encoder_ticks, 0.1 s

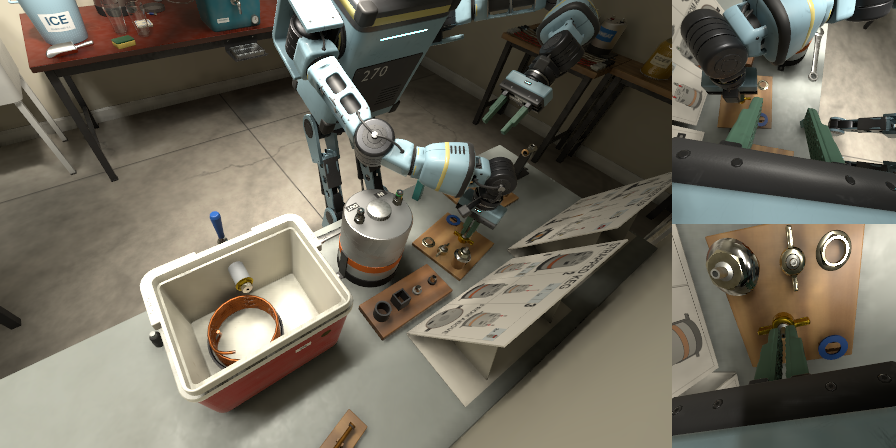R joints 84 3 -66 53 56 -90 121, 586 -41 833, 0 0 -100, -97 -23 0, 6. L joints 137 40 -117 106 140 -40 131, 475 55 1091, 1 -70 -71, -100 0 -1, 48. Torso joints 457. Base. Camera 847 -720 1542, -51 40 -76, 56 83 6
3001,2078,1296,2652,2684,1020,3426,6,3607,2502,717,3258,3643,1590,3538,48,457,0,0,2048

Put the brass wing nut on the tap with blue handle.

3020,2117,1279,2723,2727,1004,3329,0,3605,2502,716,3257,3643,1591,3537,48,457,0,0,2048
